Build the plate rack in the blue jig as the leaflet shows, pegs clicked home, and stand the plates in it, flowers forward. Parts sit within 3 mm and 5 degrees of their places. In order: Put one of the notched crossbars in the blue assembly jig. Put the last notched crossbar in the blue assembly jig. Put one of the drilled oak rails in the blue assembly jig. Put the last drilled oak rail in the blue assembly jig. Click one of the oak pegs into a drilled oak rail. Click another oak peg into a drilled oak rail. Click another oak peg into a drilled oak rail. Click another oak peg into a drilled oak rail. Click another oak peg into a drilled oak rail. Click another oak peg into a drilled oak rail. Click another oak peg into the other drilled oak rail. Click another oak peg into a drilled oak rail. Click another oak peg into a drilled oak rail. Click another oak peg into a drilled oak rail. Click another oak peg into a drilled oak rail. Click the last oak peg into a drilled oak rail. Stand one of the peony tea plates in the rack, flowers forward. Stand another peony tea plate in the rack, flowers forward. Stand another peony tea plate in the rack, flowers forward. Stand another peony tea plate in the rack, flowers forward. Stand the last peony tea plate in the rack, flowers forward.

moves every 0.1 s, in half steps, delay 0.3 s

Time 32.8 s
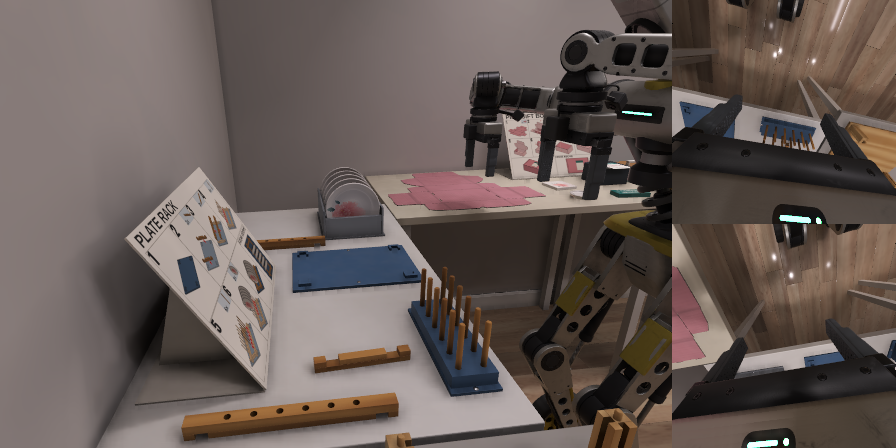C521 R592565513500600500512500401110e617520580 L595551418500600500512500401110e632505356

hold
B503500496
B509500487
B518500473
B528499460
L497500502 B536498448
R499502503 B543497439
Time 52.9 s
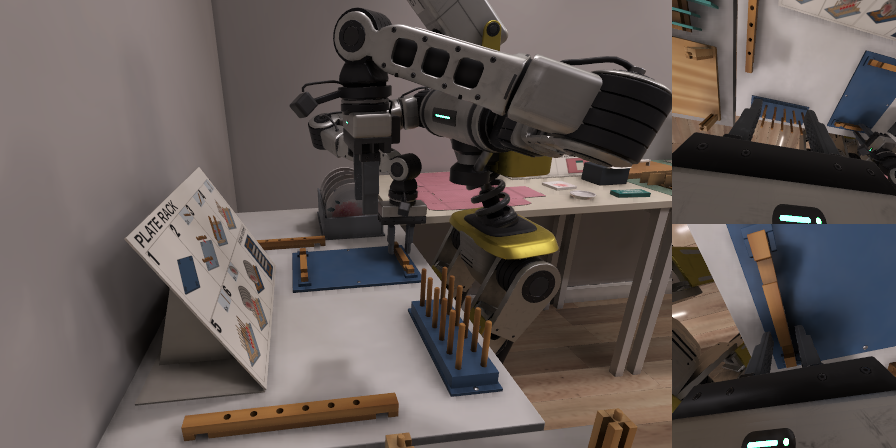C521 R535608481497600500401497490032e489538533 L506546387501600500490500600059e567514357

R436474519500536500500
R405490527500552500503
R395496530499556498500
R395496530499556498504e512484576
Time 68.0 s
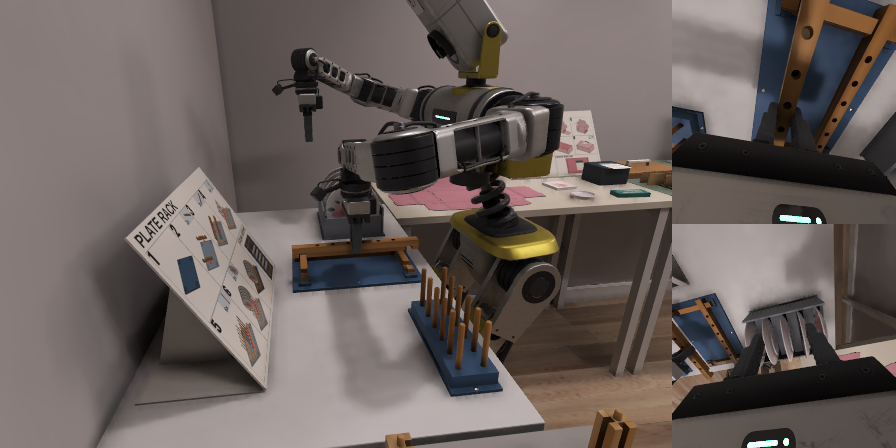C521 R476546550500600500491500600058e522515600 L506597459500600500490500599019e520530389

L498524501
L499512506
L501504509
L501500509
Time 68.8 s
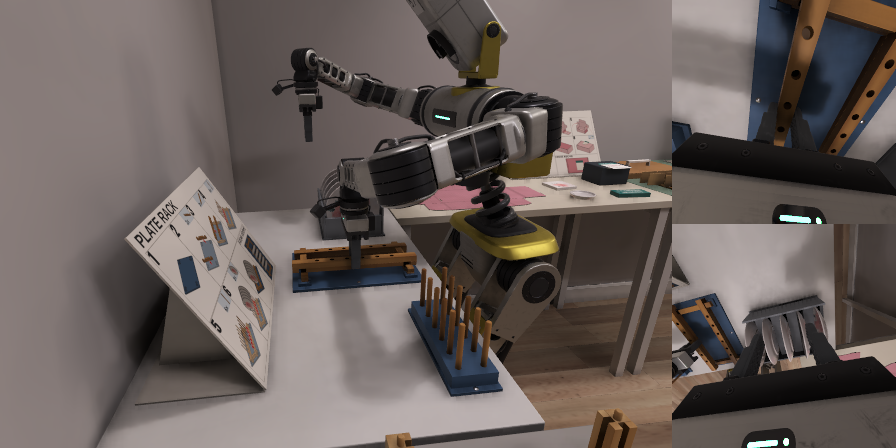C521 R476546549500600500491500600058e522515600 L505605459500600499490501600019e519536390

L511506498
L513502501
L510502501
L504508499
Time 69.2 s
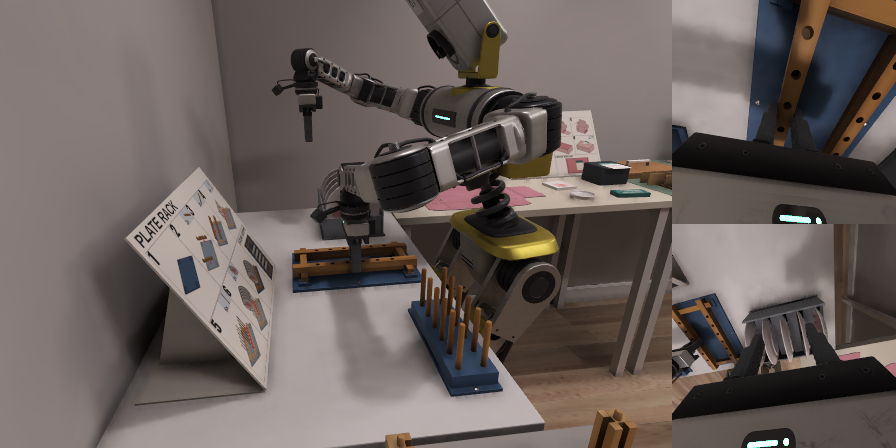C521 R476546550500600500491500600058e522515600 L506608459501600500490500600019e520537390

L500516500
L500514500
L500506500
hold
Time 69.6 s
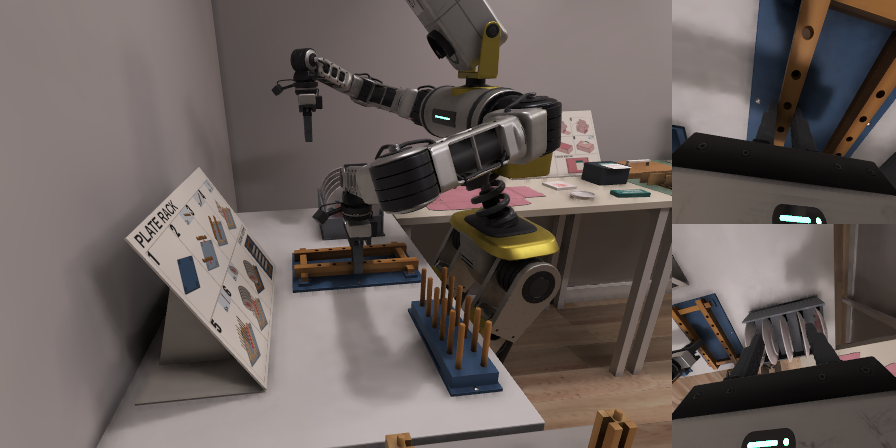C521 R476546550500600500491500600058e522515600 L506609459499600500490500599019e520537390

hold
L500502500499500503517
hold
hold
L499498498500500500500
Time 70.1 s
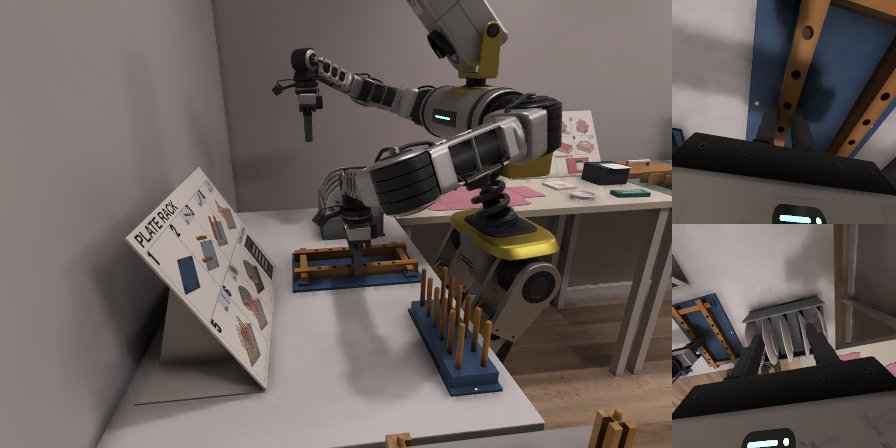C521 R476546550500600500491500600058e522515600 L506610459501600500490500600019e520538390

L499484498
L498460497e500472493
L500444476500500500496e513462472
L503444436e538462441
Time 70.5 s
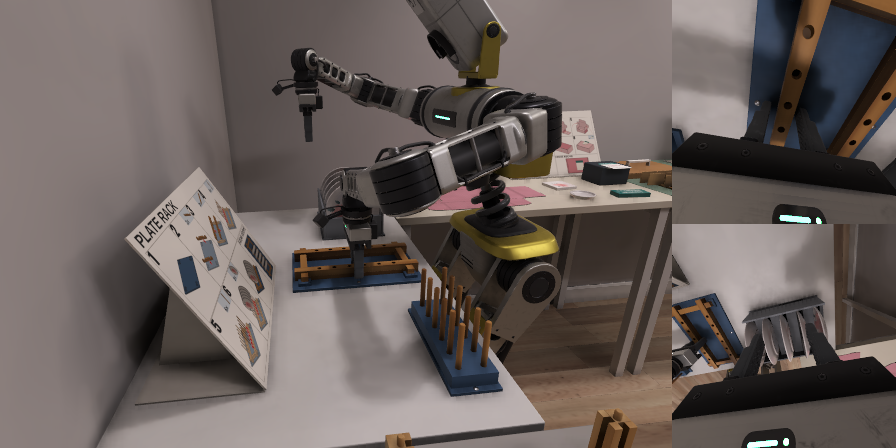C521 R476546550500600500491500600058e522515600 L507610459500600500490500600036e520538390

L505450407500500500496e559460422
L505450400
L505450400500500500497
L505452400
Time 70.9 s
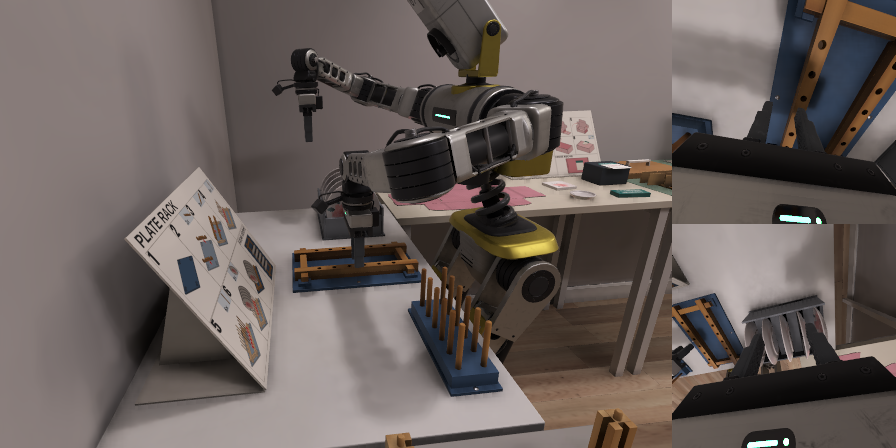C521 R476546550500600500491500600058e522515600 L507599449500600500490500599028e524532383

L505452400499500498497
L505454403
L505460417
L502470438
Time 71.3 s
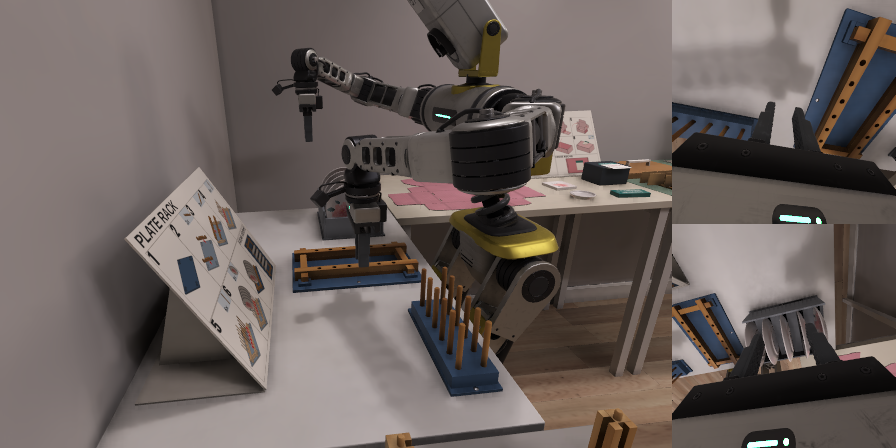C521 R476546550500600500491500600058e522514600 L508590431499600500490500599025e541525367

L502482463
hold
hold
hold
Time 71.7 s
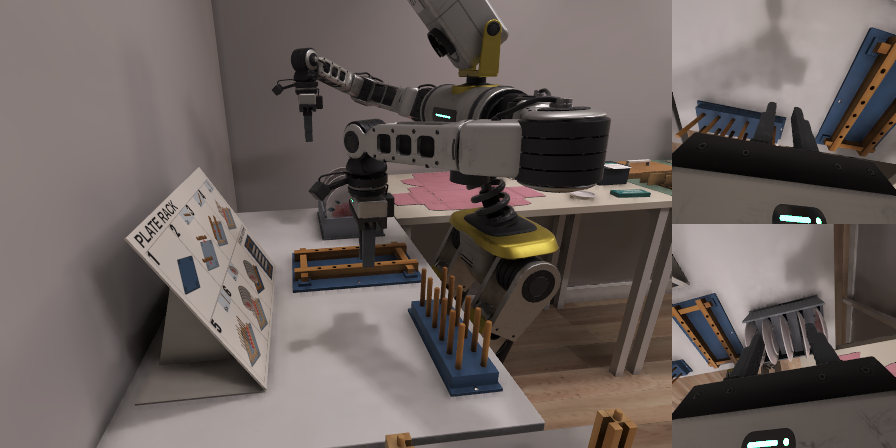C521 R476546550500600500491500600058e522514600 L509581412500600500490500600022e556522359

L499500498
B499500500
L500500500 B490500500
B475500500
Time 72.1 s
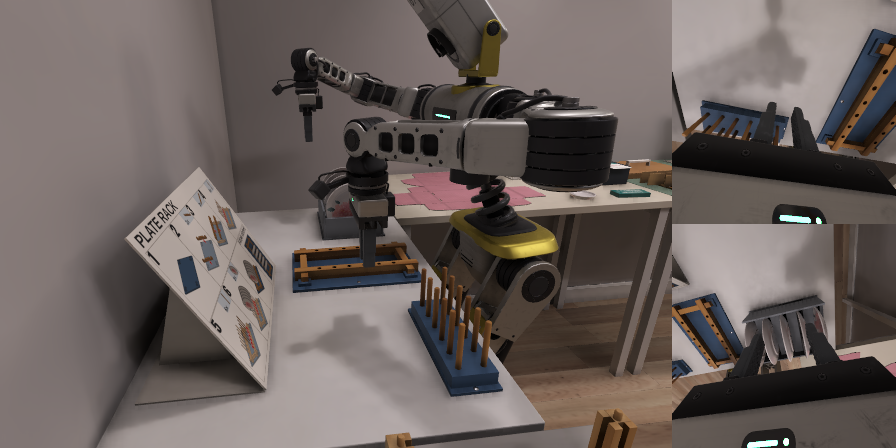C521 R476546550500600500491500600058e522514600 L509580411500600500490500600022e558522358

B460500499
B451500499
B450500500
B457500500
